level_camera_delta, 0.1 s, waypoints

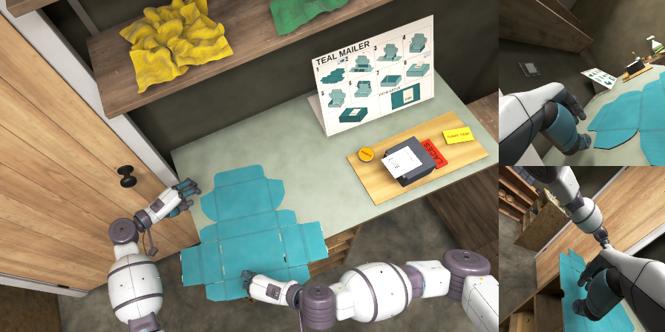R -137 1158 150, -24 91 33, -91 -33 24, 30, tips 22 33 153, 30 83 154, 6 84 155. L -364 1130 432, 43 79 44, -54 61 -58, 32, tips 21 -32 153, 30 -84 155, 6 -84 155. Base. Camera 1200, -13 90 42, 99 15 0

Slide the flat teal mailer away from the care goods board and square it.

R500511500499500500501t500499500i500500500m500499499 L538523574508508494499t500499500i500500500m500500500 B500500500
